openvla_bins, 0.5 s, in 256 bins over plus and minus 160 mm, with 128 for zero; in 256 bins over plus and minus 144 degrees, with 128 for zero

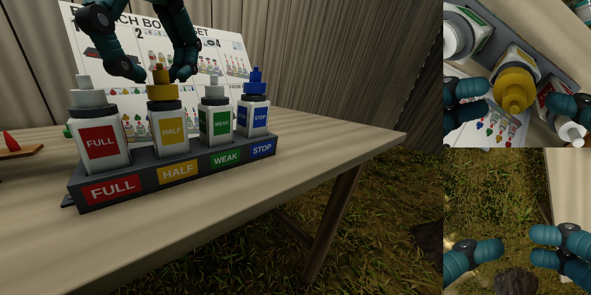R 260 -168 110, -1 91 42, -34 -40 85, 20, tips 0 -19 129, 12 18 131, -12 18 131. L -78 -83 203, 0 91 41, -43 37 -83, 46, tips 0 32 129, 12 -30 130, -12 -32 131. Base. Head 0 25. Camera 147, 0 -91 -42

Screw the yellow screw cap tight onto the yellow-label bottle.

128 128 128 128 128 128 41 128 128 128 128 128 128 128 128 128 129 126 128 128 126 127 89 128 127 128 128 128 128 128 128 128 128 128 128 128 128
